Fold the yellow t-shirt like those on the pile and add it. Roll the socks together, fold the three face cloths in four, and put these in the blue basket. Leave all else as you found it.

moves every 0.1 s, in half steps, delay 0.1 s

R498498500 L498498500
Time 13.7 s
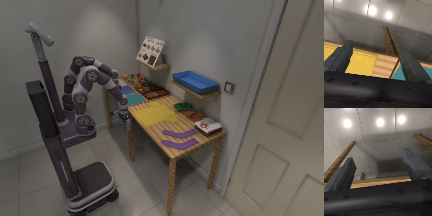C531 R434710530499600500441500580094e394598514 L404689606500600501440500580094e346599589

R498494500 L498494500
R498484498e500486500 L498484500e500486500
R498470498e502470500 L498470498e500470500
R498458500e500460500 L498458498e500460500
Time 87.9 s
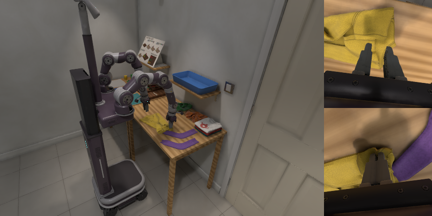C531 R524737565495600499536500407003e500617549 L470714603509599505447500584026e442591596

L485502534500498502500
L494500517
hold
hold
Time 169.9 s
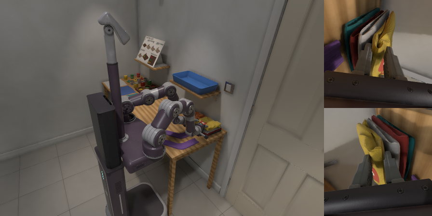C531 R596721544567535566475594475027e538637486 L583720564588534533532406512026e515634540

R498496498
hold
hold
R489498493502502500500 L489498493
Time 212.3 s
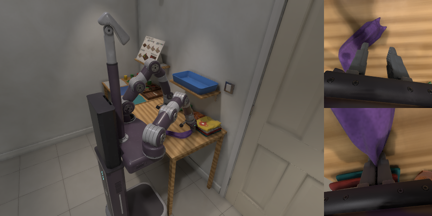C531 R574739555531593520446500584008e532635503 L516710556500600500470500596038e486592540

hold
hold
R500500498
hold
R500502498
hold
hold
R500500498
hold
R500502498
hold
R500500498
hold
R500502498
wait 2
R500500498
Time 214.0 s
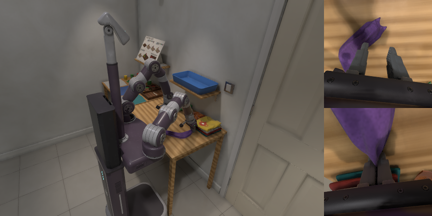C531 R574739555531593520446500584008e532635503 L516710556500600500470500596038e486592540

hold
R500502498
hold
R500500498
hold
R500502498
hold
R500500498
hold
R500502498
hold
hold
R500500498
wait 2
R500502498
hold
R500500498
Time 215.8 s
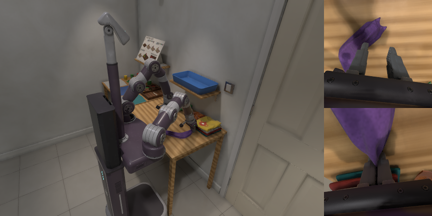C531 R574739555531593520446500584008e532635503 L516710556500600500470500596038e486592540

hold
R500502498
hold
hold
R500500498
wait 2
R500502498
hold
R500500498
hold
R500502498
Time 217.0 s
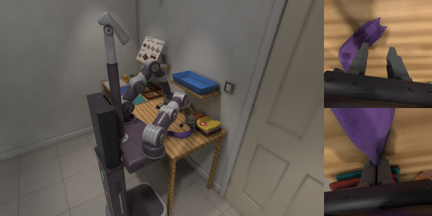C531 R574739555531593520446500584008e532635503 L516710556500600500470500596038e486592540

hold
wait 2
R500498498502500500500 L500498498502494500500
R498494496 L500496498502490500500
R495488494502500500500 L500494498500484498500
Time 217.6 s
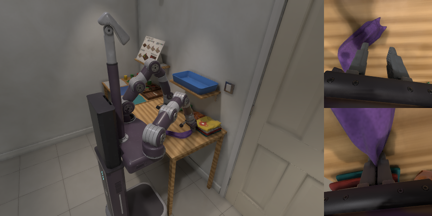C531 R574739555531593520446500584008e532635503 L516710556500600501468500595038e486592540

R493480495502498500500 L500490496500476498500
R493476493504498500500 L500490496500472500500
R493476491 L500492498500474500500
R495476490502498502500 L502492498502474498500
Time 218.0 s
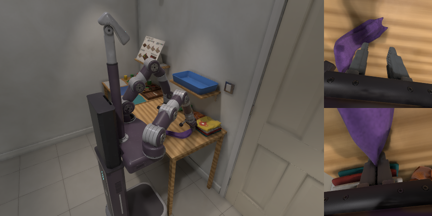C531 R573735554531592523446498584008e531630502 L516708556501600500452500587038e485591539

R495474492502496502500 L502492496502474498500
R495472490504498500500 L502492496502474498500
R493474491504498500500 L502492498502474496503
R493472491502498500500 L502492498500474496500
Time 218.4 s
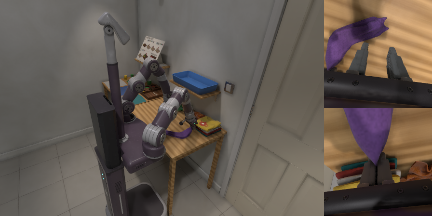C531 R572730553530592525444496583008e531625500 L517707556502600502435500576039e484590538

R495472490502498500500 L502492496500474498500
R495472488502496500500 L504492496502474498500
R495472488502496500500 L504492496502474496500
R495472490504498500500 L502492496500474496500
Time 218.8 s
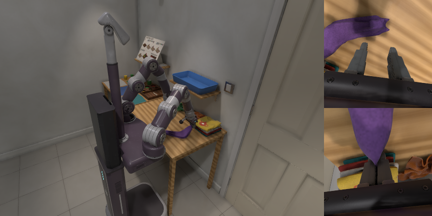C531 R571724551530591528442494581008e530619497 L517705556504600503421502561041e483589537

R493472491504498500500 L502492496500474496500
R493470489502496498500 L504494498501474494500
R495470488502496498500 L504494496501474494500
R495470488502496498500 L504492496499474494500
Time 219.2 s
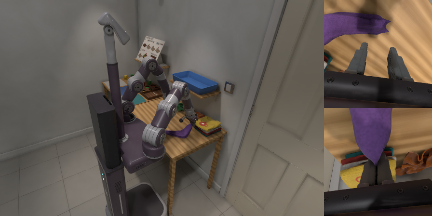C531 R570718549530590531440493580008e529613494 L518704555507600504410505544041e482588536

R495468488502494498500 L504492496499474494503
R493468487502494498500 L504492496501474492500
R493468487502494498500 L506494495501476492500
R495466486502494498500 L506494495501476492500
